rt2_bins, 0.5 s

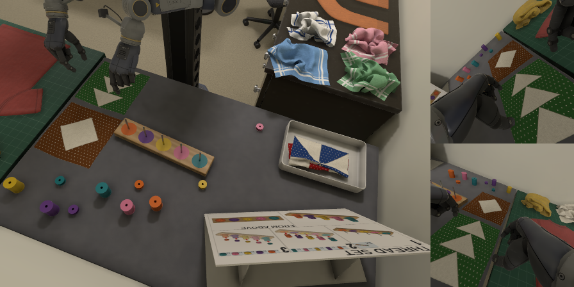R 397 -150 75, 0 35 -93, 100 -1 0, 28, tips 15 17 124, 15 76 125, 6 44 74, -10 40 66, -21 39 59. L 397 19 58, 0 -1 -100, -100 3 0, 49, tips 15 -3 124, 15 -90 125, 6 -44 74, -10 -40 66, -21 -39 59. Base. Camera 884 450 740, -49 -9 -87, -34 94 9

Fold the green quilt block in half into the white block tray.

0 124 122 123 127 128 128 179 128 128 128 128 128 128 128 128 128 128 128 128 128 128 128 124 123 122 130 128 131 126 128 128 128 128 128 128 128 128 128 128 128 128 128 128 128 128 128 128
